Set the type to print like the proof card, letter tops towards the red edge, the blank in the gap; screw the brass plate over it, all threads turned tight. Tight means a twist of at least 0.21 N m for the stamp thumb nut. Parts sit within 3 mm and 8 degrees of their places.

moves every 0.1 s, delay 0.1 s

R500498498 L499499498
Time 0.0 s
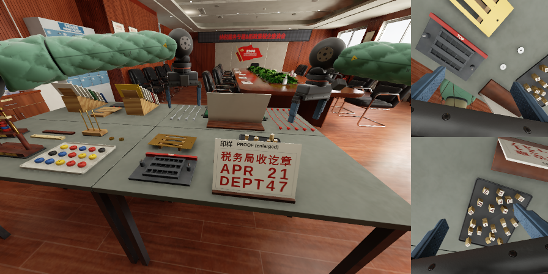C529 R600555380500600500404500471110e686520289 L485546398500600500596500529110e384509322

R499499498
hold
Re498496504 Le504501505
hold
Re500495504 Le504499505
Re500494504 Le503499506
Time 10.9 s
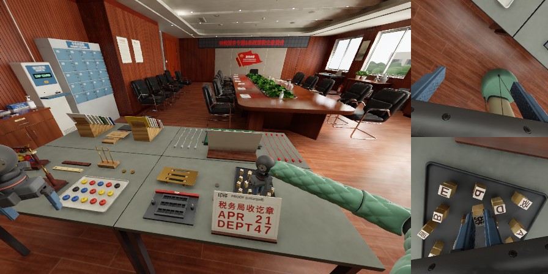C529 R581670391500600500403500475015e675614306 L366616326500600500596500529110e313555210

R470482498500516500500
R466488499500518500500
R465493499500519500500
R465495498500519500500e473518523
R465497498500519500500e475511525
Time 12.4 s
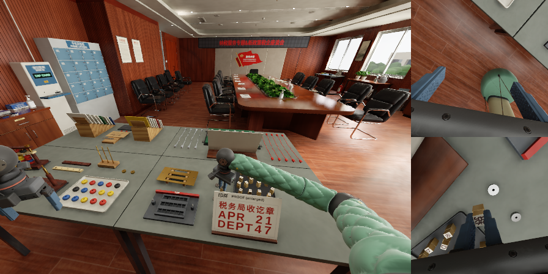C529 R529660390500600501426500567015e642627338 L366616325500600500596500529110e313555210

R466498499500520501500e472496523
R465499498500519501500e469501521
R466498499500519501500e468502520
R465499498500519500500e468500520
R466499498500519500500e467501518
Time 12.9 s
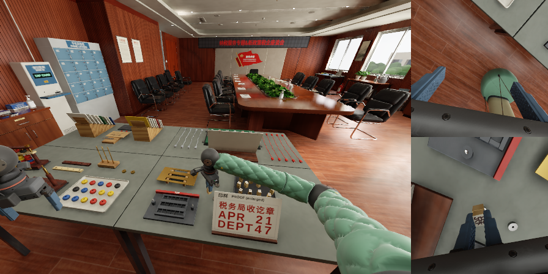C529 R510660389500600500454500589015e628627348 L366617325500600500596500529110e314555210

R466500498500519500500e467499518
R466500498501520501500e467498518
R466500499501520501500e466503514
R466502498500519501500e465505512
R469503498500517500500e468498514
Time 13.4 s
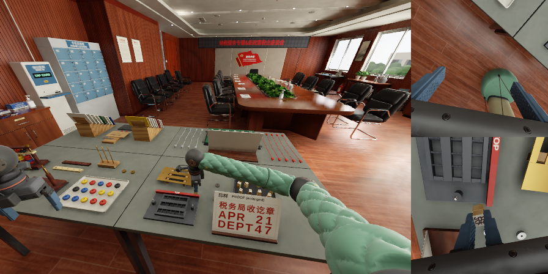C529 R492661389500600500488500599015e612626357 L366617325500600500596500529110e314555210

R473505499500515500500e471499511
R480507499500512501500e477503506
R489508499500507501500e485507501
R496507499
R501506499500501500500
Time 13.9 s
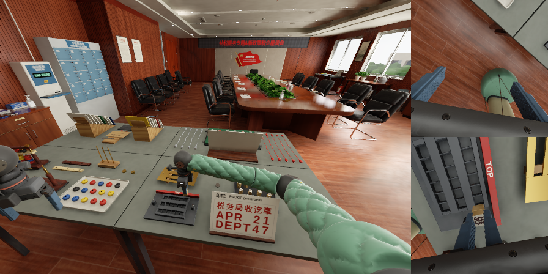C529 R479664389500600500512500599015e602627361 L367617325500600500596499529110e315555210

hold
hold
R502515497
R502527495
R501499500500500500500 L503498500
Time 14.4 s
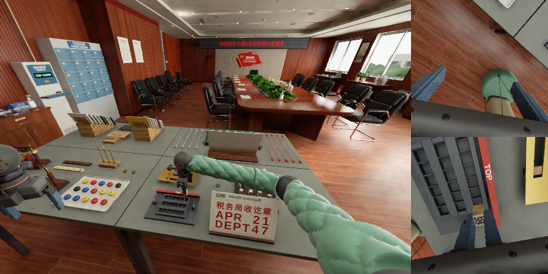C528 R480665390500600501514499599015e603628362 L367617326500600500596499529110e315555213

hold
R501500499
hold
L501498500
Re495498502
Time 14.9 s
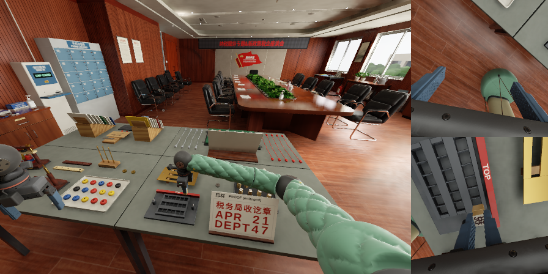C528 R479664391500600502514498599015e602627362 L367617326500600500596500529110e315555213

Re498488507
Re500475513
Re500468516
Re500468515
Re499470514
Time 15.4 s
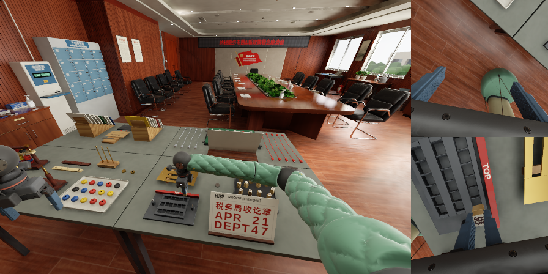C529 R478665389500600501514499599015e602618364 L366617325500600500596500529110e314555209

Re499469513
Re498470512
Re497469512
Re496471511
Re494469511
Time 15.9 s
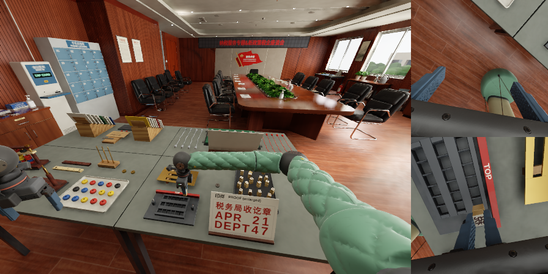C529 R479665389500600501514499599015e604602371 L366617325500600500596500529110e314555210

Re493467511
Re492469510
Re491470509
Re490471508
Re487470508
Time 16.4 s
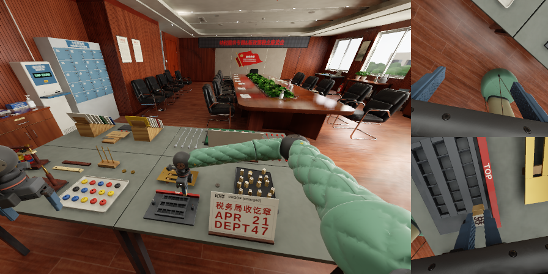C529 R479665389500600501514499599015e602584376 L366617325500600500596500529110e314555210

Re488470507
Re485468507
Re488477505
hold
hold
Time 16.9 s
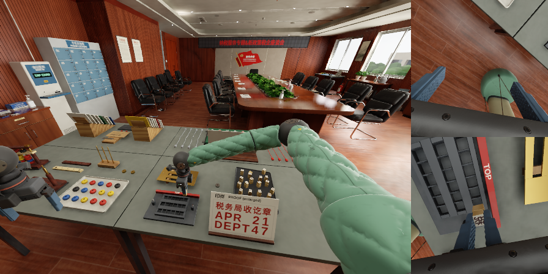C529 R479665389500600501514499599015e598568379 L366617325500600500596500529110e314555210

hold
R501501498
R501504496499500500500
R501512496
R501519498
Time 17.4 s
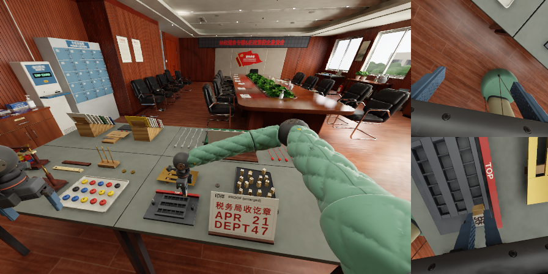C529 R479666388500600500514500599015e598568379 L366617325500600500596500529110e314555210

R501521499
R501518500e492511501
R501514500e492509501
R501509500e493507501
R501507499e493507501
